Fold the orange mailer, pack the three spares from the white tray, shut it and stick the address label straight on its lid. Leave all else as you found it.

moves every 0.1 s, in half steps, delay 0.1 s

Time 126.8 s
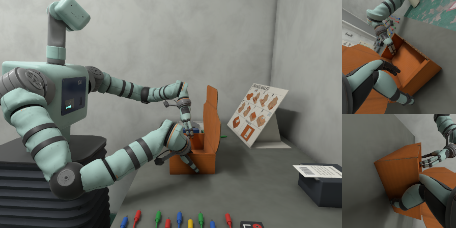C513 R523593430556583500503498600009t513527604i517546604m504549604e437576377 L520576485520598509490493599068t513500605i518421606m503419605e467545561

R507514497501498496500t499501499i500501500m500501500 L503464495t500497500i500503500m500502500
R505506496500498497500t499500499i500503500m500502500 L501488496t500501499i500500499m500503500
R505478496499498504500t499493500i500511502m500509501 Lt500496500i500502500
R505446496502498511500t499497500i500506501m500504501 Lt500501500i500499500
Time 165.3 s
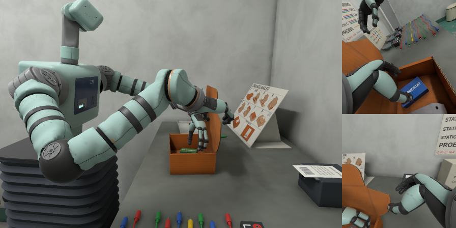C513 R534544409520568571597497476036t513515604i517563605m503563605e443554358 L522572443482598490456501590056t513495605i518427605m503426605e490540534

L491446513491480481500t500502500i500498500e499492533
L490454515489476478500t500503500i500497500m500497500
L488454514487474476500m500498500
L488454514488474475500t500505500i500496500m500496500
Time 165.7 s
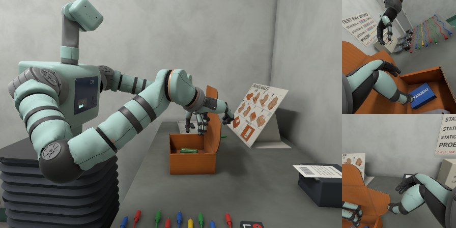C513 R534544409520568571597497476036t513515604i517563605m503563605e443554358 L521562445498598482444514582061t513497605i518424605m503423605e490538540

L490454515490474476500t500503500i500498500m500498500
L488456514489476478500t500505500i500496500m500496500
L488456514489476478500t500502500
L489456512490474476500t500504500i500495500m500495500
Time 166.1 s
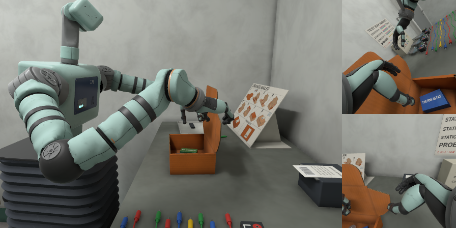C513 R534544409520568571597497476036t513515604i517563605m503563605e443554358 L520551448522594475433534566071t513503605i518419605m503419605e489538546

L489456512490474476500t500502500i500497500m500497500
L488456511488476475500t500504500i500496500m500496500
L489456512488476475500
L492458514489474478500t500504499i500497499m500496500
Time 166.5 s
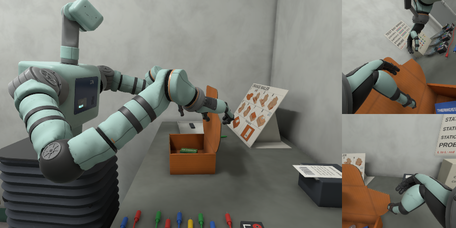C513 R534544409520568571597497476036t513515604i517563605m503563605e443554358 L519543450542587473430550551079t512506604i518414605m503415605e489539545

L494460515489474478500
L505464518490474476500t500503499i500497499m500497500
L516468523490474476500t500501500i500499500m500499500
L528472529490474476500t500501500i500499500m500498500
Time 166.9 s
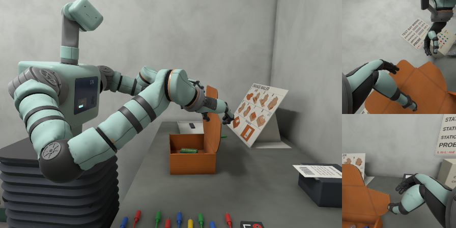C513 R534544409520568571597497476036t513515604i517563605m503563605e443554358 L520535453561575477432566532081t512509604i518411604m503412605e488542541

L538474534488474475500
L544478535488474475500e499500512
L544480535492476477500
L526486523496486485500
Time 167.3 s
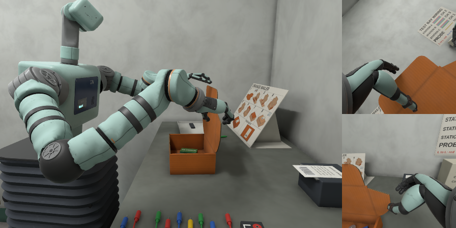C513 R534544409520568571597497476036t513515604i517563605m503563605e443554358 L529529461578561485441579513081t512510603i518411604m503410605e488544541

hold
L499498502
hold
hold
R500496497 L500498497 B499501501
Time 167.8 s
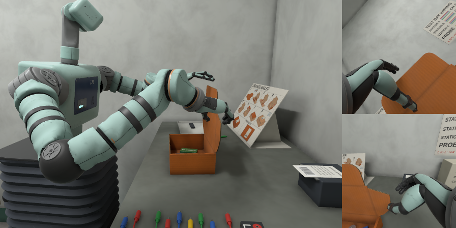C513 R534544409520568571597497476036t513515604i517563605m503563605e443554358 L532528462581557487444582510081t512510603i518411604m503410605e488544542

R500496490 L501498491 B498502503
R497496483500502500500 L501496484498502499500 B497503506
R496496478500504500500 L503496478498504499500 B496504508
R498496472500504500500 L505496472500504500500 B494506509
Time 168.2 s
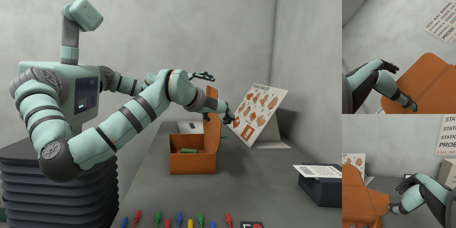C513 R534544408520568571597497476036t513515604i517563605m503563605e443553359 L532528462581557487444582509081t512510603i518411604m503410605e486543542

R500496466498504499500 L507496466500506500500 B492507511
R500496461498506499500 L510496461500506500500e510482472 B491508513
R499496456500506500500 L509496455500506500500e511478466 B491509515
R500496448500506500500 L512496452500506500500e509482462 B490509516
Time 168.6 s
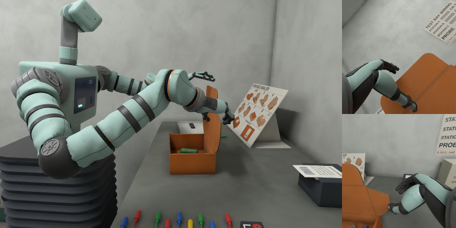C513 R534544409520568571597497476036t513515604i517563605m503563605e441553362 L532528462581557487444582510081t512510603i518411604m503410605e482540543

R501496447500508500500 L514496449500508500500e508484461 B490510517
R500496444500508500500 L513496443500508500500e507482459 B489510518
R500498444500508500500 L513496443497508500500e505480457 B488511518
R499496443498508499500 L512496445498508499500e505480457 B488511518
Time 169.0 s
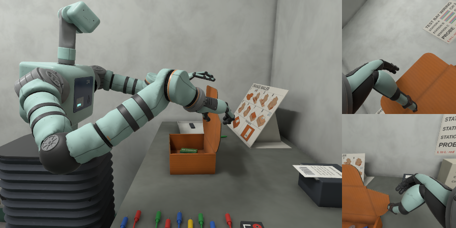C513 R534544408520567571597497476036t513515604i517563605m503563605e439552366 L533528462581557487443582509081t512510603i518411604m503410605e476536543

R499496443498508499500 L512496445500508500500e504480456 B489511518
R500496444500506500500 L513498446500508500500e502482455 B489510518
R502496445500506500500 L513498446500508500500e501482457 B489510517
R501498450500508500500 L511496449500508500500e500484458 B490509516
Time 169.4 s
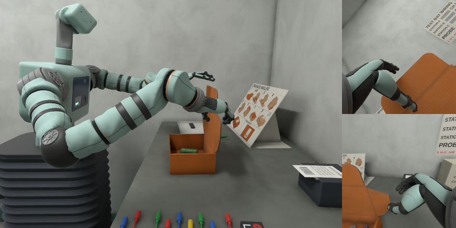C513 R534544409520567571597497476036t513515604i517563605m503563605e438550370 L532528462581557487444582509081t512510603i518411604m503410605e470533543

R499496456500508500500 L509496455498506499500e500484461 B491509515
R500496458 L509496460498506499500 B491508514
R499496463498504499500 L510496465500506500500 B492507512
R499496470498504499500 L506494470 B494506510
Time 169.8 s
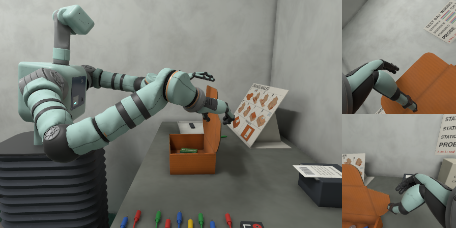C513 R534544409519567571597497477036t513515604i517563605m503563605e436549375 L532528462581557487444582509081t512510603i518411604m503410605e462529542

R498498474499504502500 L503498475500504500500 B495505509
R500498483 L504498483 B496504507
R500496490500502500500 L502496490 B497502504
hold
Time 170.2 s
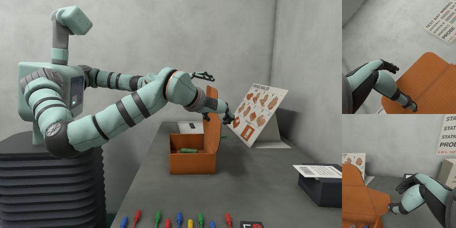C513 R534544409519568571597497477036t513515604i517563605m503563605e436548377 L532528463581557487444582509081t512510603i518411604m503410605e459528542

hold
hold
hold
hold
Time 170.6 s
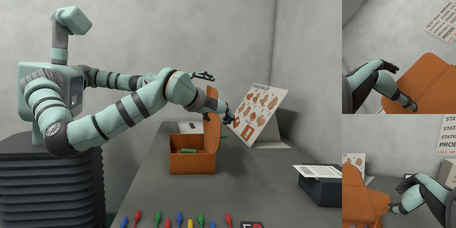C513 R534544409519568571597497476036t513515604i517563605m503563605e436548377 L532528462581557487444582509081t512510603i518411604m503410605e458528541

hold
hold
hold
L522520503499500492500
